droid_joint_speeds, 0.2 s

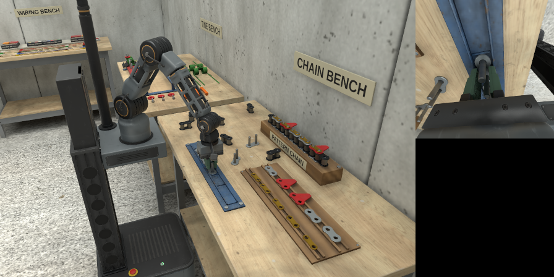R joints 52 30 114 0 36 -142, 316 -328 38, 0 0 -100, -100 0 0, 19. Torso joints 539. Base. Camera -35 -1404 770, 27 84 -47, 95 -32 -4

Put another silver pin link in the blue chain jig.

[0.00, -0.16, -0.01, 0.00, 0.17, 0.00, 0.65, 0.000, 0.000, 0.000, 0.00]
